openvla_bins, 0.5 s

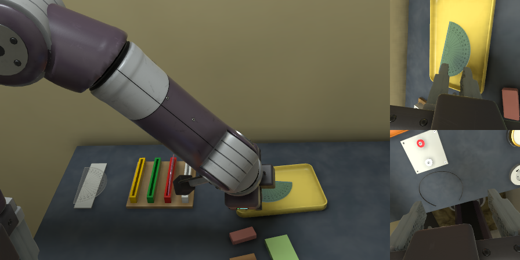R -157 154 309, 7 80 60, -18 60 -78, 94. L 103 100 702, 29 29 91, -3 95 -30, 20. Camera 552, -7 -80 -60

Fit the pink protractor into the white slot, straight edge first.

128 128 128 128 128 128 255 101 105 123 96 84 80 55
